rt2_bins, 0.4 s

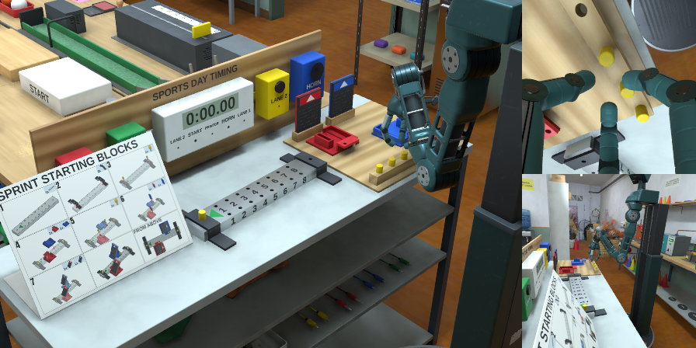R 350 -127 102, 1 0 -100, -53 85 0, 32, tips 0 -24 153, 21 12 152, -21 12 152. Base. Camera -809 1355 1132, 65 -54 -53, -64 -77 0

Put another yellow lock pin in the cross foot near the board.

0 124 117 118 129 128 128 200 128 128 128 128 128 128 128 128 128 128 128 128
